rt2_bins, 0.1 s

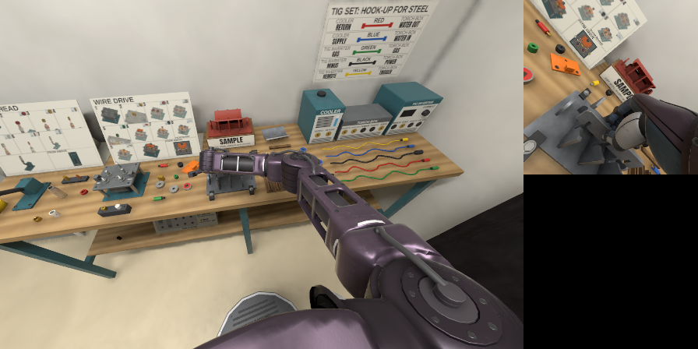R 619 -29 95, 4 -14 -99, 99 -16 6, 0, tips 12 34 103, 19 45 105, 5 46 105, -8 35 47, -18 35 43. Base. Head -19 50. Camera 125 -27 637, 61 -21 -77, -33 -94 0

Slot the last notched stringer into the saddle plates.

0 128 128 126 128 127 128 255 128 128 128 128 128 128 128 128 128 128 128 128 128 128 128 128 128 128 128 128
